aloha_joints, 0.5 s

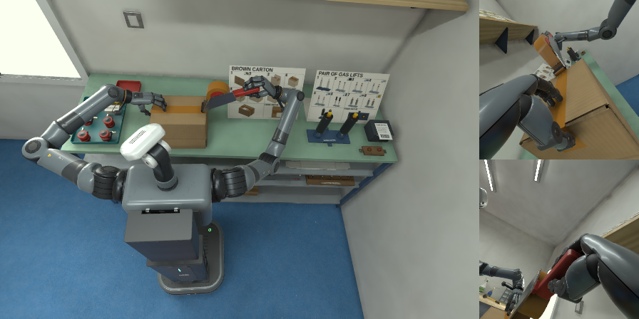R joints 32 40 27 75 143 -97 -44, 534 -306 1175, -7 97 -24, 10 25 96, 16, tips 18 29 123, 25 60 126, 6 62 126, -13 50 119. L joints 50 80 -40 114 131 -50 -47, 530 124 1033, 8 -38 -92, -17 91 -39, 63, tips 17 -8 124, 27 -86 125, 6 -88 125, -16 -86 121. Torso joints 622. Base. Camera -324 -156 2044, 49 -10 -86, -5 -100 8
[0.868, 1.388, -0.695, 1.988, 2.289, -0.864, -0.827, 0.65, 0.017, -0.008, 0.124, 0.027, -0.086, 0.125, 0.006, -0.088, 0.125, -0.016, -0.086, 0.121, 0.565, 0.690, 0.463, 1.311, 2.487, -1.689, -0.764, 0.16, 0.018, 0.029, 0.123, 0.025, 0.060, 0.126, 0.006, 0.062, 0.126, -0.013, 0.050, 0.119, 0.622, 0.000, 0.000, 0.000]

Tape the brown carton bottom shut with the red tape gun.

[0.876, 1.381, -0.712, 1.986, 2.272, -0.872, -0.812, 0.50, 0.018, -0.009, 0.124, 0.027, -0.085, 0.125, 0.006, -0.082, 0.125, -0.016, -0.086, 0.121, 0.629, 0.709, 0.484, 1.128, 2.484, -1.851, -0.820, 0.01, 0.022, 0.059, 0.111, 0.023, 0.034, 0.112, 0.006, 0.050, 0.120, -0.013, 0.049, 0.119, 0.621, 0.000, 0.000, 0.000]
